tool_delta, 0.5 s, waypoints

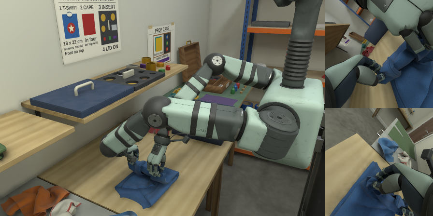R -11 609 801, 12 98 13, -61 17 -77, 3, tips 13 35 103, 18 49 105, 4 50 104, -11 46 102. L -121 607 865, 7 99 15, -39 17 -90, 2, tips 13 -35 103, 17 -50 105, 4 -50 104, -11 -47 103. Base. Camera 693, 0 39 92, 100 0 0

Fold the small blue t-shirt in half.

R504544520502500500497t501510496i500492497m500498499r500500501 L492542520503500500498t501489496i500508497m500503499r500500500 B499500500
